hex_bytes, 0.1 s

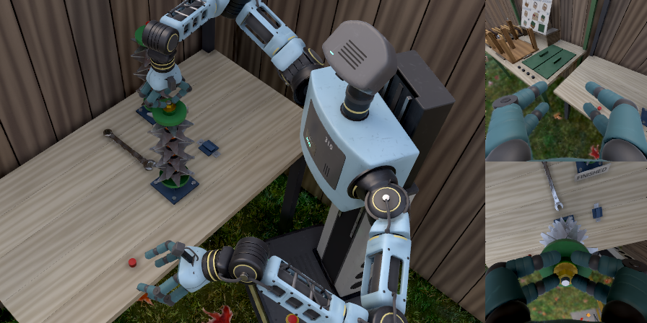R -146 1073 1020, 0 100 0, 84 0 54, 11, tips 19 -14 107, 19 13 106, -19 14 107, -19 -16 108. L -127 1030 499, -86 50 9, 10 0 99, 54, tips 19 35 131, 19 -35 131, -19 -35 131, -19 35 131. Base. Camera 1429, 4 79 61, 100 -5 0

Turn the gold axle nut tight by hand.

7FC823805801800A37ED18007B883A80086785B80087686780078286D80080080080080080084F800800800800800800800800800800800800800800800
